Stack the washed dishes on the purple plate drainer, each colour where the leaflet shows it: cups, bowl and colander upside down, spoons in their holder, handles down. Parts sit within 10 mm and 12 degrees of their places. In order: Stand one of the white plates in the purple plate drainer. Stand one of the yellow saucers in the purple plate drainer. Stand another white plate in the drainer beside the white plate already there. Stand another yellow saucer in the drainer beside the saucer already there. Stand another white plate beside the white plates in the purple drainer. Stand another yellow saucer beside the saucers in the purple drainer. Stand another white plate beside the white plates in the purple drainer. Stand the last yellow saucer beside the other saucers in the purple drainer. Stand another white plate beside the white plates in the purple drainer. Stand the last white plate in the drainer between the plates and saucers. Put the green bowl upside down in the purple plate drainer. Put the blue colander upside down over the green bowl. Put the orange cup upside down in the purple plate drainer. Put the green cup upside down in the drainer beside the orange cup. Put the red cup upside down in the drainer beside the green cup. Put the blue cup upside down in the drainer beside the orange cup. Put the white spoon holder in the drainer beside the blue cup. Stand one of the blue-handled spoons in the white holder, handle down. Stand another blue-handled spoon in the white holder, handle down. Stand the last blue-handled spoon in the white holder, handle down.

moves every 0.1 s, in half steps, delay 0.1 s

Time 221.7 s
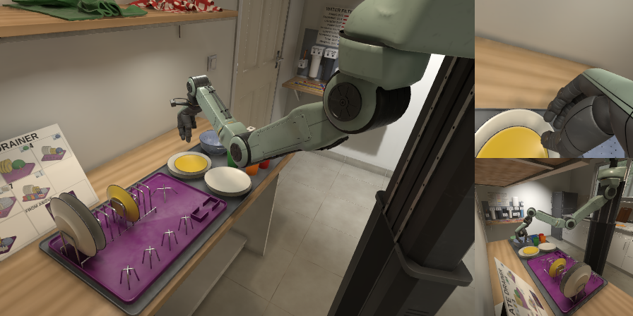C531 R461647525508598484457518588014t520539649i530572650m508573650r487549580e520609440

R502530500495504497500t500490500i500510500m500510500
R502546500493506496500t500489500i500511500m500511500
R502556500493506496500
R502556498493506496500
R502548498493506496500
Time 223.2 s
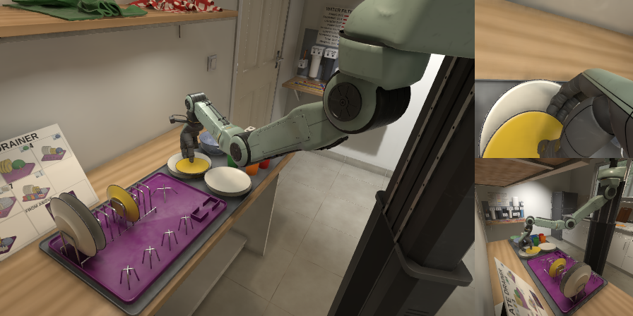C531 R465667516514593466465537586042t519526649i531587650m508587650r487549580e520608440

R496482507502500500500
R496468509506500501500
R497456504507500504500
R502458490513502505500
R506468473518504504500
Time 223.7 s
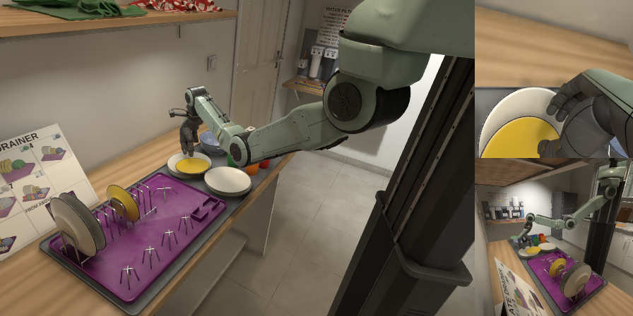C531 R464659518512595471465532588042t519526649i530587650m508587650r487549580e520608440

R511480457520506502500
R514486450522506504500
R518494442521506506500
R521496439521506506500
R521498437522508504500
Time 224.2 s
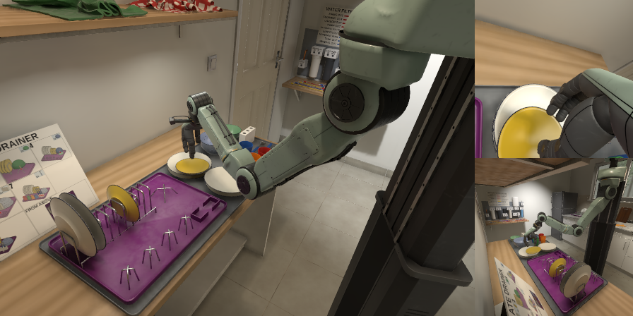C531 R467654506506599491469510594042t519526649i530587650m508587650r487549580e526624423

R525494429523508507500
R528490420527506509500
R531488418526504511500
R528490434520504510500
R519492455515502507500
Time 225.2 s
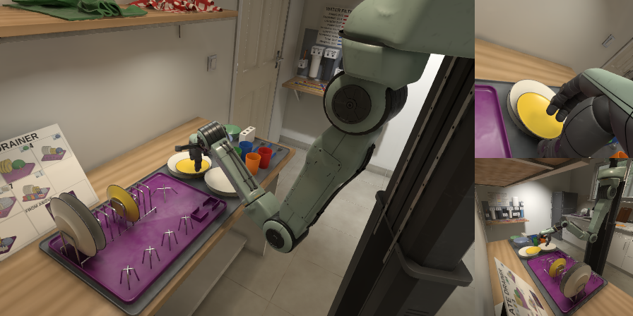C531 R476651483495598520476479595042t520526649i530587650m508587650r487549580e546641392

hold
R502500500
hold
hold
R500502500502500500500t500501500m500499500
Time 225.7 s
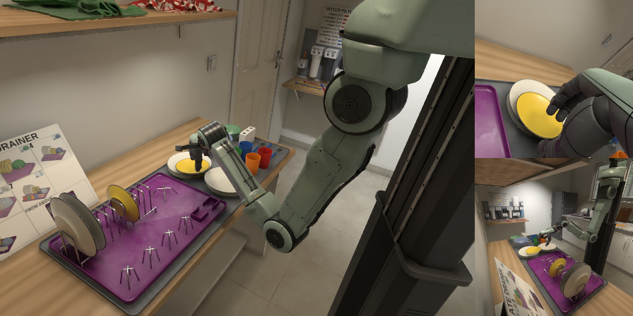C531 R476651483495598520476480595042t520526649i530587650m508587650r487549580e546641392

R500508502512502502500t500505500i500497500m500496500
R501518504522502504500t500506500i500493500m500494500
R503528505535502507500i500496500m500494500
R503534505545502511500t500504500i500495500m500494500
R502534502545500511500t500503500i500496500
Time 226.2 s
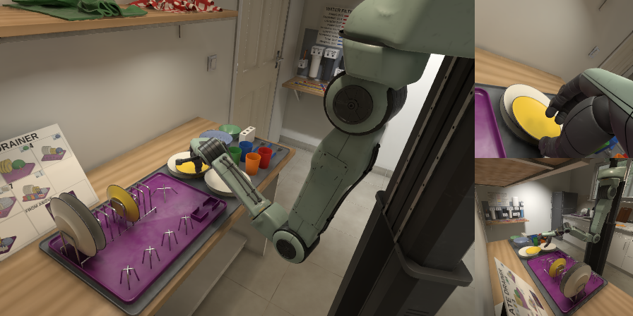C531 R476655485492591540479459589031t520532649i530582650m508581650r487549580e553643385

R496532499539498510500t500503499i500498500m500498499
R494532499535494507500t500499500m500499500
R491532502527494506500t500499500i501500500m500499500
R491530506517496506500t500506499i500496499m500496499r500500499
R491528513510498502500t501513497i499493499m500494498r500500496
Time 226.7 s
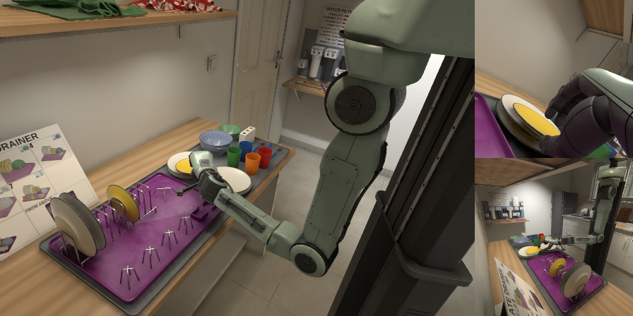C531 R475663487484573566480432571026t520533648i531579650m508577650r487549579e563644376

R494524519t500501500i500499500m500501500r500500501
R496516518m500503501r500500502
R498510510t499493502
R499506504
hold
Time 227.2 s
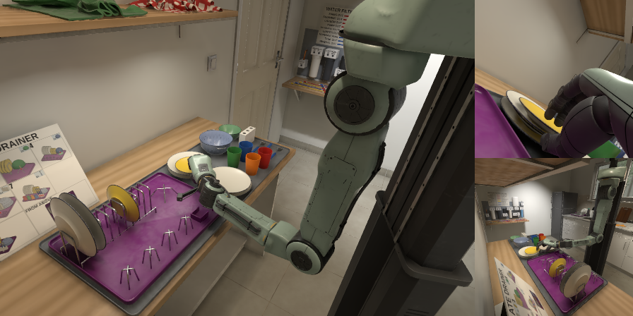C531 R473668490483572568480430569022t519536648i531577650m508577650r487549580e561644378

hold
Rt500502500m500499500
Rt500505500i500497500m500496500
Rt500506500i500496500m500495500
Rt500505500i500496500m500495500
Rt500505500i500496500m500495500
Rt500504500i500496500m500495500
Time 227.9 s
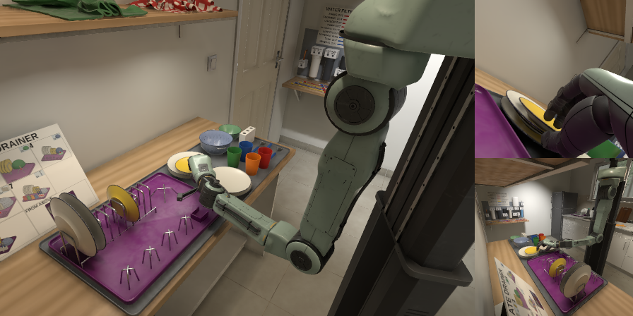C531 R473668490483572568480430569014t519540649i531573650m508572650r487549580e560644378

Rt500504500i500496500m500495500
Rt500505500i500496500m500495500
Rt500499500i500496500m500495500
Ri500495500m500500499
Ri500495500
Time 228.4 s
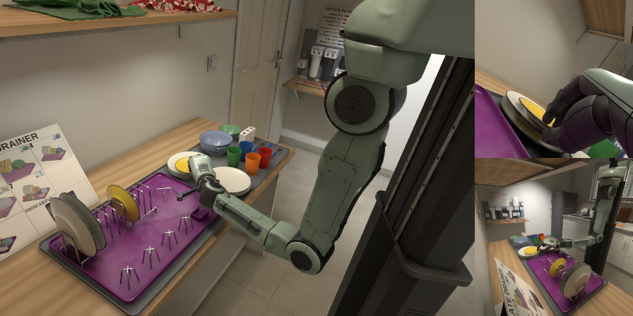C531 R473668490483572568480430569004t520544649i531568650m508566651r487549580e561644378

Rt500504499i499498500m500497499
R500500500t501509498i499498499m499494499r500500498
R502492500504500503500r500500497
R502482500509500504500t501508498i499496498r500500496
R502464498521502506500t500509498i499495498m500495498
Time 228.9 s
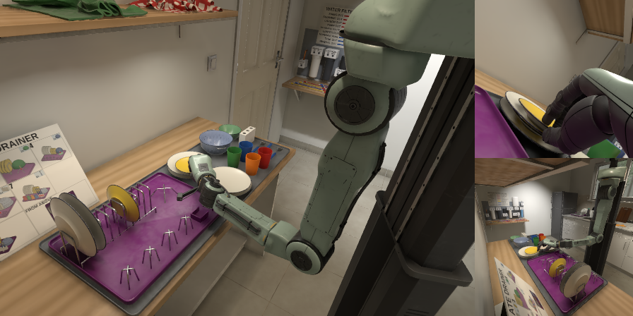C531 R473667490483571569480429568001t520545649i531566650m508565650r487549578e561644378

R501448494528502512500t500509497i499495498m500495497r500500497
R491434482524502521500t500510497i499495498m500494497r500501498
R482424468518504532500t501511497i499494498m499493497r500501498
R472424449499506543500
R464426434481506553500t501513496m499492497r500500499
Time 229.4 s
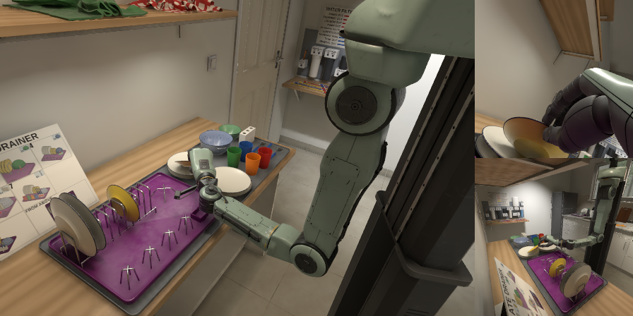C531 R472651487475552581495415553000t519546649i531565649m508564650r487550574e563644376

R459428422468504557500t501514495i498493498m500492496r500500499
R454432417458502555500t501515494i498493497r500500498
R450436414453498552500
R450438412449496549500t501517494i498492497m499491495
R450442412447492542500
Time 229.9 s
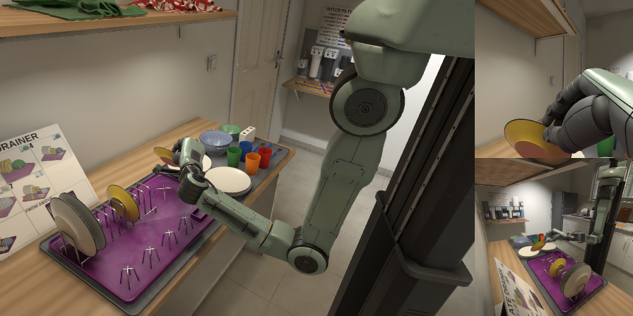C531 R459632465449555566536444575000t519547648i530564649m509563650r487550572e559644377

R451446410444490536500t502519494i498491497m498490495r500501499
R453456411443488527500t503516494
R454468413445484519500i499492497r500501499
R466480434457486510500t502517492i498491496m500493496r500500499
Rt502518492i498490496m500492496r500500499
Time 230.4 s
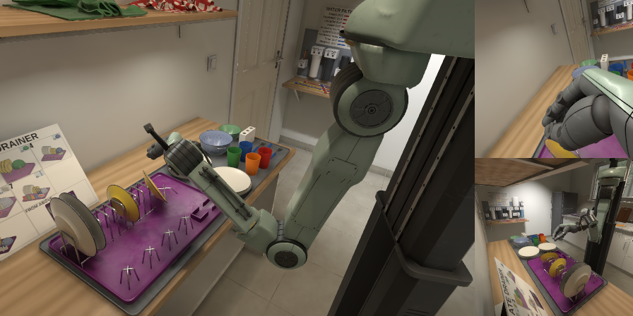C531 R445619439426560530539501592000t520553647i530563649m507559648r487551571e544642380

R497498493t502519492r500500499
Rt502520491m499491495r500501499
R500500500500500500500t502517493i498491496m499493496r500501497
R500502500500502500500t501512495i499494498m499495498
R504514493500506500500t501504497i500499499m500502499r500499501
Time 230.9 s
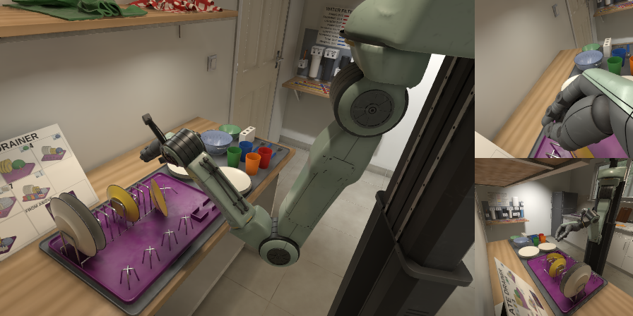C531 R443618435424561523536509593000t520553647i530562649m508559648r487551569e541641380

R507528485502514498500t500490500i501511501m500512501r500499506
R514548472507526497500t499481501i501513501m500515501r500496509
R520566463511534498500t499481502i501512501r500497508
R523578456516538499500i500509500m500511501r500499506
R528580453520538500500r500501504
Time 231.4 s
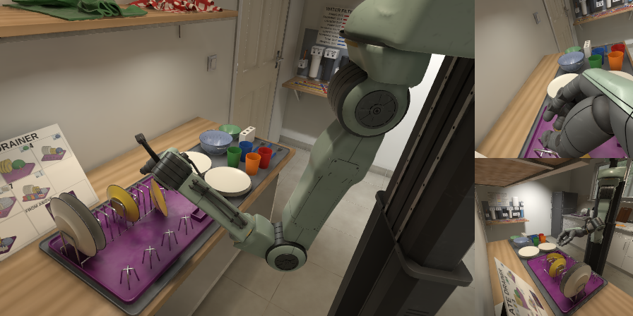C531 R447628430431560540553504585018t520537648i532575650m507573649r487548576e545642377

R528576453526534503500i499503500
R527568458528528504500m501501500r500500501
R521552468524520503500t500501501i499499500
R513532478516512501500
R506516491508506502500
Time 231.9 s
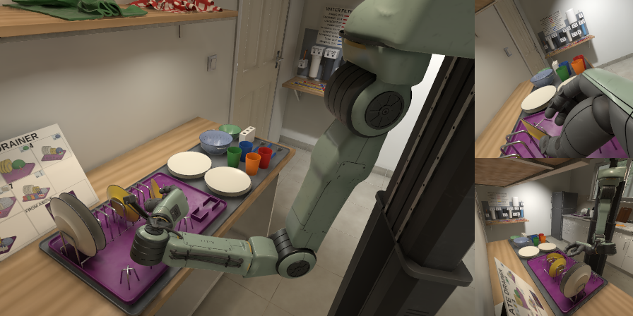C531 R454646420446545571575488565028t520533648i531579650m508579650r487549580e547643373

hold
hold
R500500500
hold
R497504505
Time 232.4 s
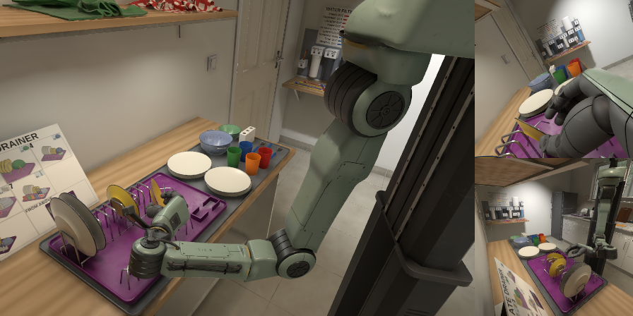C531 R455648418447542574577487562026t520534649i530578650m508579650r487548580e547642373

R494508511
R490514518498500500500
R489518524
R489518524
R489516522
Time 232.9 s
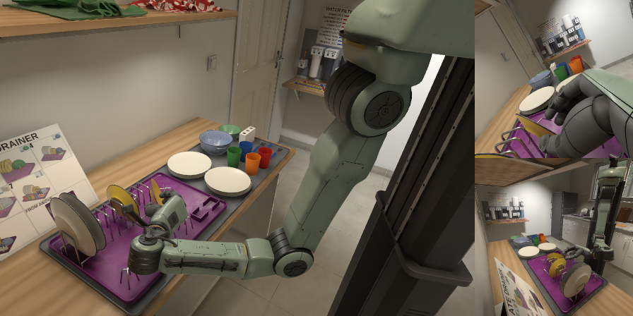C531 R453652423447543574577487562026t520534649i530578650m508579650r487548580e546642373

R490514518
R493512515
R496508511
R496506507
hold
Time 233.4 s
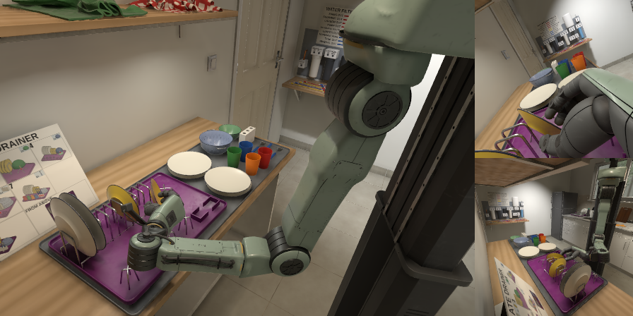C531 R451655428447542574577487563026t520534649i530578650m508579650r487548580e544642374

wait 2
Rt500504500i500496500m500497500
Rt500506500i500495500m500495500
Ri500495500
Rt499505500i500494500m500495500
Rt499505500i500495500m500495500
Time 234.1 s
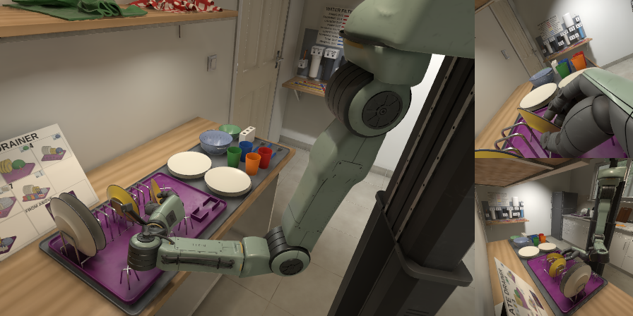C531 R451655428447543574577487563017t520539649i530574650m508575650r487548580e544642374

Rt500505500i500494500m500495500
Rt500505500i500494500m500495500
Rt500505500i500494500m500495500
Rt500505500i500494500m500495500
Rt500501499i500499499m500495500
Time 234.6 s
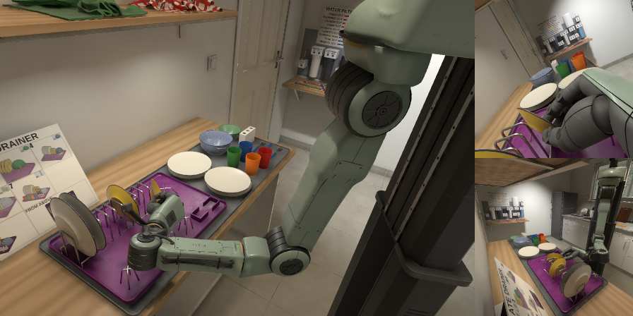C531 R451655428447543574577487563003t520545649i531566651m508568650r487548580e544642374

Rt500507498i499495498m500498499
Rt502519493i498491496m499494496r500500497
Rt503529489i497486495m499490494r500500496
Rt504530487i496484494m499488494
R500494500r500500496
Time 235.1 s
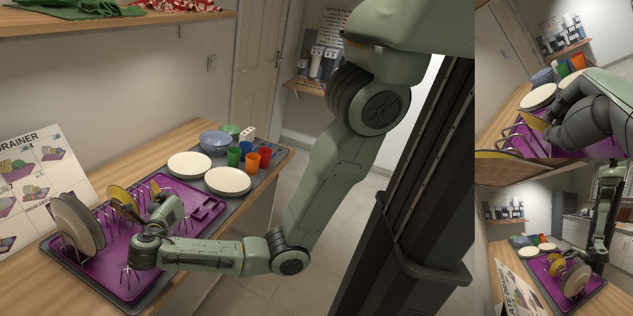C531 R451655428447543574577487563000t519547649i531564650m508565649r487549577e544642374

R500486500i496484493m499488494
R502474500r500500497
R504460501r500501497
R505450503
R505442503500500498500r500501497
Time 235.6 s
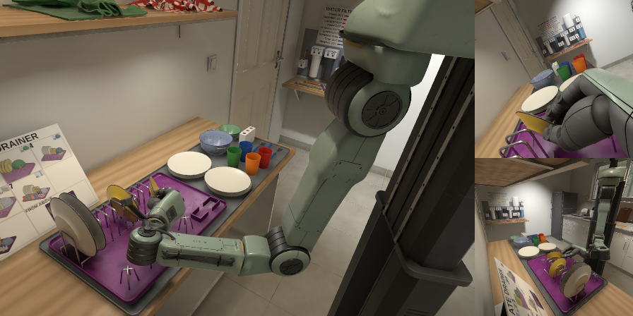C531 R451650428447543573577487563000t519548649i530564650m509565649r487549572e544642374

R502436509497496495500
R496434518491490494500r500501497
R489430524485482495500
R480426527476472495500
R476430526474464499500r500501499
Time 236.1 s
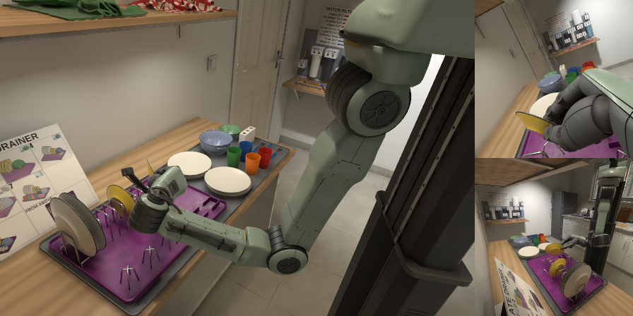C531 R451633431444551565571489570000t519548649i530564650m509565649r487550568e543642375

R472438519473460505500
R471450511470460508500
R473466503469462510500
R478478500474468509500
R486488497481478504500
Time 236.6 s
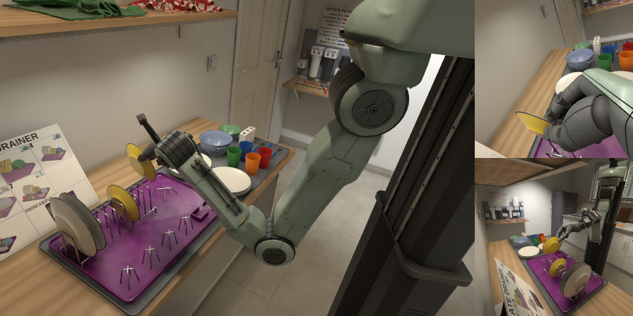C531 R442618434425561524541515590000t519548649i530564650m509565649r487551567e537640380

R493496496487488502500
hold
hold
hold
R497502495500500502500
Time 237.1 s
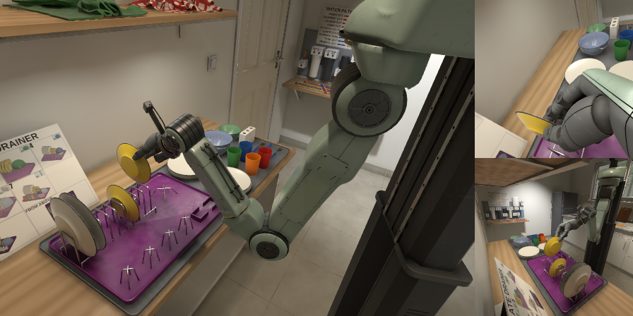C531 R440616433422561509530525592000t519548649i530564650m509565649r487551567e535640383

R490504488498500502500
R484510478496502501500
R481512472496502501500
R481514472498502502500
R486516479498502502500
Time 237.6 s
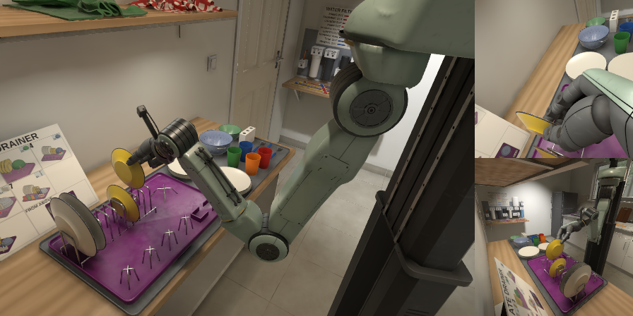C531 R436619428421561508531528591000t519548649i530564650m509565649r487551567e534639382

R492518488
R499520496
R502522500
R502524502
R502530502
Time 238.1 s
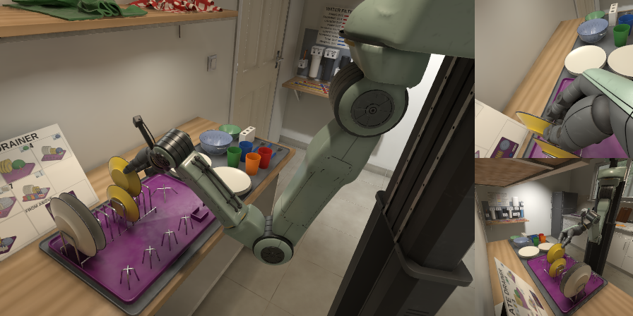C531 R435625426421560508531529590000t519548649i530564650m509565649r487551567e537640380

R503538505
R505542505
R503544505
R504548503
R502548500
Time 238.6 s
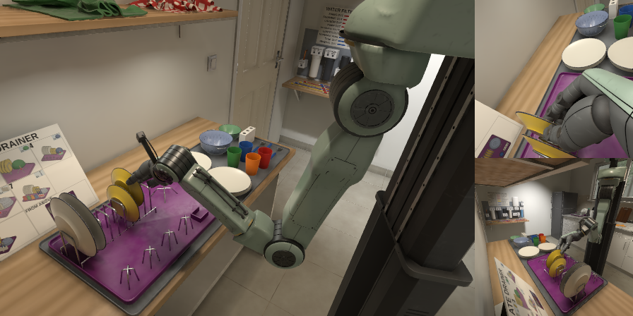C531 R435636427421560508531529591000t519548649i530564650m509565649r487551567e544642379

R502544500
R502536500
R502524500m498487493
R500512500
hold
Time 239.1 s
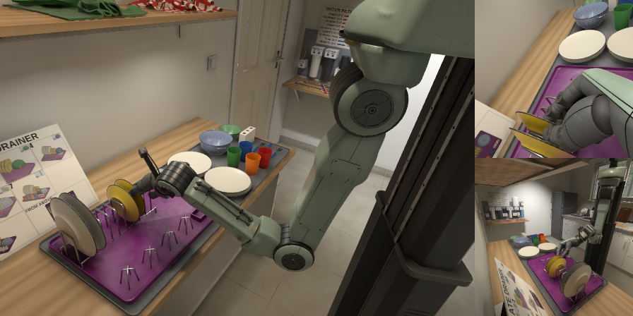C531 R435646427421560508531529591000t519548649i530564650m510565649r487551567e550643378

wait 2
Rt503522492i498488496m498490495
Rt501508498i499496499m499497499
Rt500499500i499500500m500501500
Ri499501500
Rt500500499
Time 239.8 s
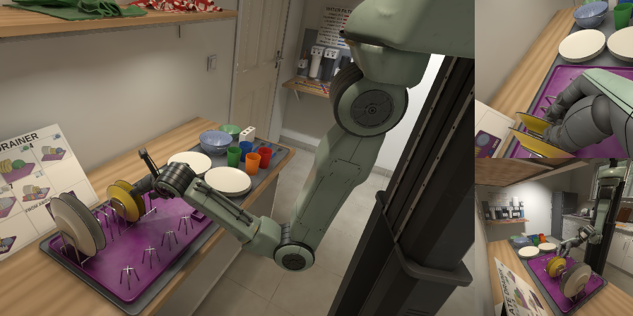C531 R435646427421560508531529591000t519546649i530565651m509565650r487551567e550643378

Rt500500499i500501499m500501499
Rt500498499i500503499m500503499
Rt500494500i500511500m500507500r500499503
Rt500492500i500508500m499506501r500497507
Rt500494501i501504500r500498509
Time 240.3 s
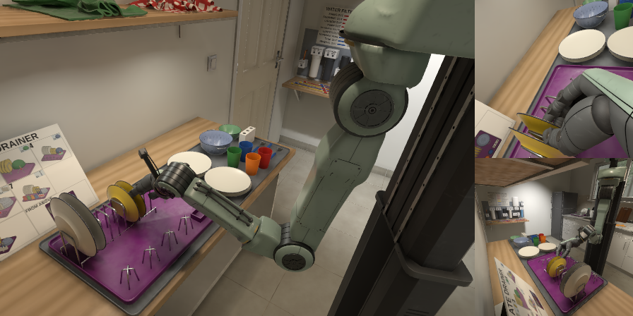C531 R435646427421560508531529591007t519544648i530569650m510569649r487551568e550643378

Rt500494501r500498507
R500500498t500494501r500500505
R502496498i500499500r500500503
R507488495t500494501r500500502
R512480492t500494501
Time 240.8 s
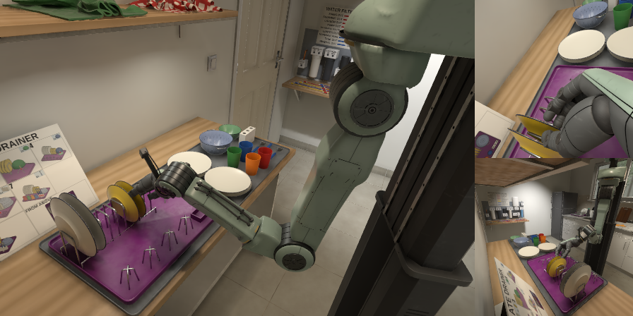C531 R436646427421560508531529590014t520541648i531573650m509573650r487549578e550643378

R521466488
R531454488500498498500
R541460508502496488500t500502500
R548472534504492478500t500504500
R552492566506486471500
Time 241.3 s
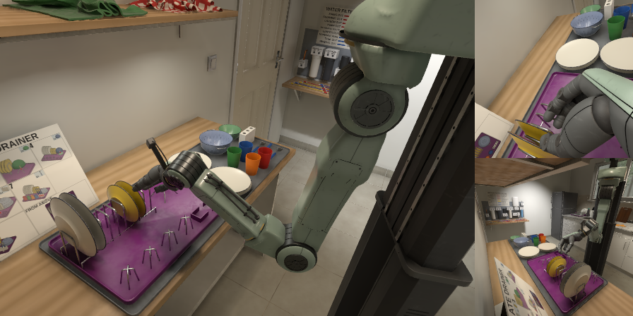C531 R443637426423563508531527591019t520535649i531573650m509573650r487548579e551643378

R557510591506482462500
R559516602506478458500
R559518602506474458500
R559520602506472460500
R559518604505470464500
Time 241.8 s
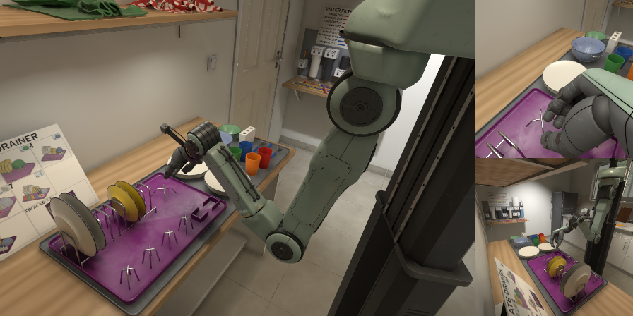C531 R460640449448586499519513597015t520539649i531573650m509573650r487548579e547642385

R559516604505468466500
R562518606503464466500
R564520609502460468500
R563520611504456470500
R563518611504454472500
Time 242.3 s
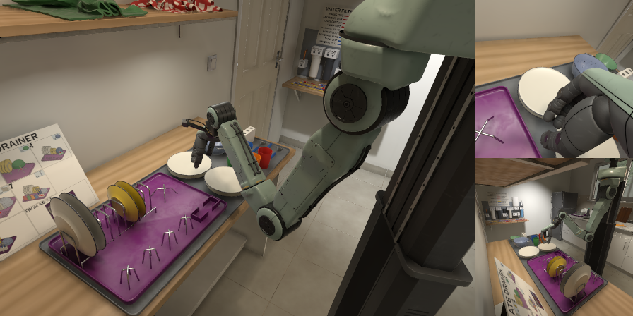C531 R479646478481597488488510599015t520539649i531573650m509573650r487548579e542638402

R561516604503456476500
R552514588504462482500
R537510561502472490500
R520506535501484494500
R507502514
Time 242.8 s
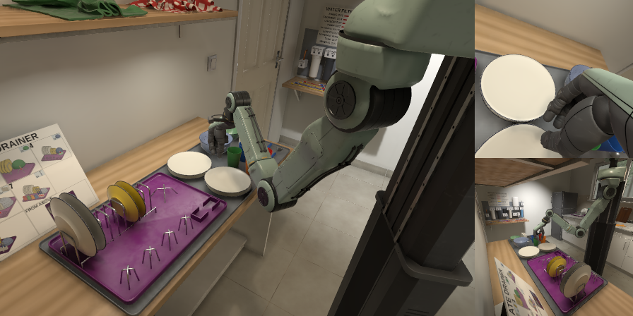C531 R496650504505599486454515587015t520539649i531573650m509573650r487548579e543632420

hold
R498500498502500500500
hold
R500504500t500497500i500503500m499503500
R500514502t500494500i500507500m499506500
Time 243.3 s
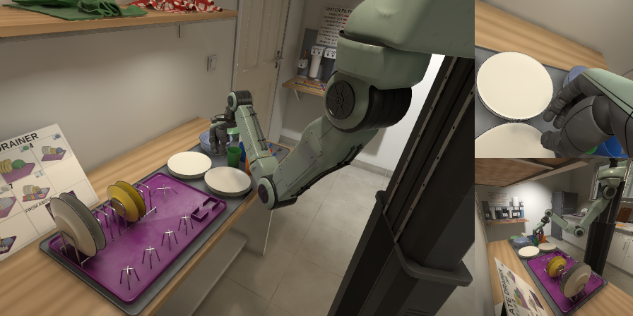C531 R497650505507599487451514586015t520539649i531573650m509573650r487548579e543631421

R500528502498500500500t500491500i500510500m500509500
R500546502498500498500t500489500i500511500m500511500
R499554504498500498500
R500554502
R500546502498500500500
